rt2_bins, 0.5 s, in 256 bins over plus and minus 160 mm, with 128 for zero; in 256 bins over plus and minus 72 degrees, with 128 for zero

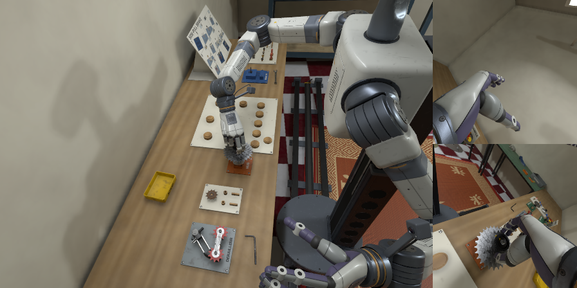R 421 41 127, -1 2 -100, -44 90 2, 50, tips 15 15 125, 24 79 126, 7 80 126, -10 40 66, -22 39 59. L 257 537 448, 95 -30 14, -24 -91 -35, 96, tips 15 12 123, 21 -106 124, 4 -106 125, -13 -107 122, -28 -104 102. Base. Camera 287 715 890, 21 -64 -74, -97 -21 -9

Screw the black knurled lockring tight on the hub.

0 128 128 128 128 128 232 128 128 130 128 128 126 128 128 126 128 128 128 128 128 128 128 128 128 128 128 128 128 0 128 128 128 128 128 128 128 128 128 128 128 128 128 128 128 128 128 128
